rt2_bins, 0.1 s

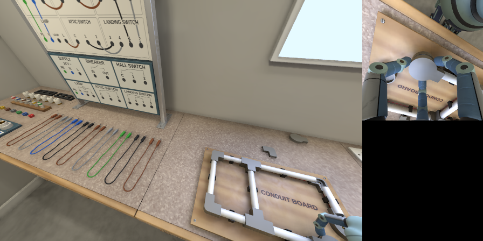R 166 -152 46, -1 0 -100, 18 98 -1, 51, tips 0 -33 146, 29 16 146, -29 17 146. Base. Camera 88 223 483, 75 12 -65, 16 -99 0

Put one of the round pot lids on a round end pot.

0 128 128 126 128 128 128 190 128 128 128 128 128 128 128 128 128 128 128 128
